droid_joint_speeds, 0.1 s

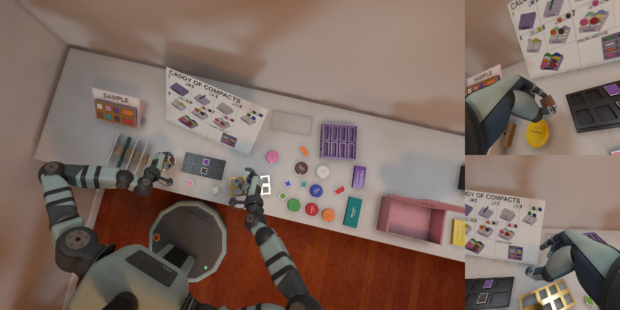R joints 129 37 27 124 1 26 -1, 507 -93 236, 10 66 -75, 99 -16 -1, 28, tips 13 11 104, 13 68 105, 5 36 63, -8 34 55. L joints 41 63 101 131 19 75 -35, 420 204 81, 28 -30 -91, -79 -61 -5, 12, tips 12 -23 104, 13 -57 105, 5 -38 52, -9 -37 46. Torso joints 825. Base. Camera 450 -89 1239, 10 7 -99, 50 -86 -1

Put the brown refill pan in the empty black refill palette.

[0.00, 0.00, 0.00, 0.01, 0.00, 0.01, 0.00, 0.65, 0.000, 0.000, 0.000, 0.000, 0.000, 0.000, 0.000, 0.000, 0.000, 0.000, 0.000, 0.000, -0.10, -0.45, 0.44, -0.21, 0.93, -0.15, -0.13, 1.00, 0.000, 0.000, 0.000, 0.000, 0.000, 0.000, 0.000, 0.000, 0.000, 0.000, 0.000, 0.000, 0.000, 0.000, 0.000, 0.00]
